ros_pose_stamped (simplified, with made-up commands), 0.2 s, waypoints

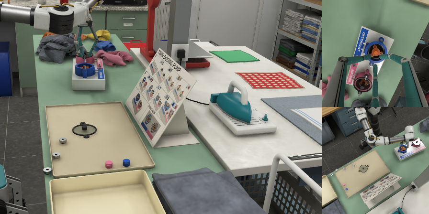R 566 -24 161, 1 0 -100, -92 40 -1, 31, tips 0 -22 200, 19 11 200, -19 11 200. Base. Camera 61 -1924 752, 41 82 -40, 91 -42 7
pose: {position: {x: 0.5660, y: -0.0244, z: 0.1611}, orientation: {x: -0.548, y: 0.836, z: -0.001, w: 0.004}}
gripper: {position: 0.0309}
thumb: {thumb_x: 0.0000, thumb_y: -0.0222, thumb_z: 0.1998}
index: {index_x: 0.0190, index_y: 0.0107, index_z: 0.1995}
middle: {middle_x: -0.0188, middle_y: 0.0107, middle_z: 0.1996}
base: {forward: 0.0000, left: 0.0000, turn_left: 0.000}

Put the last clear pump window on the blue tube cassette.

pose: {position: {x: 0.5470, y: -0.0930, z: 0.1565}, orientation: {x: -0.504, y: 0.864, z: 0.002, w: 0.000}}
gripper: {position: 0.0313}
thumb: {thumb_x: 0.0000, thumb_y: -0.0221, thumb_z: 0.1998}
index: {index_x: 0.0193, index_y: 0.0108, index_z: 0.1996}
middle: {middle_x: -0.0192, middle_y: 0.0108, middle_z: 0.1997}
base: {forward: 0.0000, left: 0.0002, turn_left: 0.000}
